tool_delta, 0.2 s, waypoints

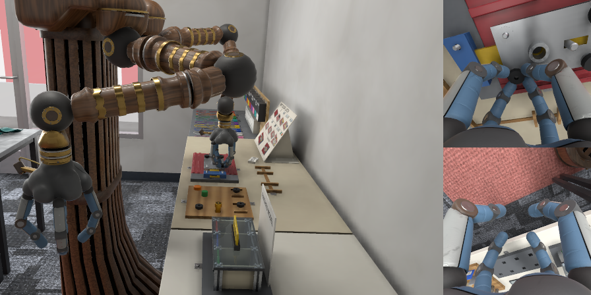R -326 446 728, 0 100 0, 93 0 37, 60, tips 0 -40 179, 40 0 179, 0 40 179, -40 0 179. L 36 590 1690, 0 100 0, -56 0 83, 25, tips 0 23 179, 24 -8 178, -7 -22 178, -20 8 178. Base. Camera 644, 2 29 96, 100 -5 0

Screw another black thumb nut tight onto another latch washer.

R500501500500500500501t500500500i500500501m500500501r500500501 L501500500500500500503t500501499i503501500m502498499r499498499 B500500500
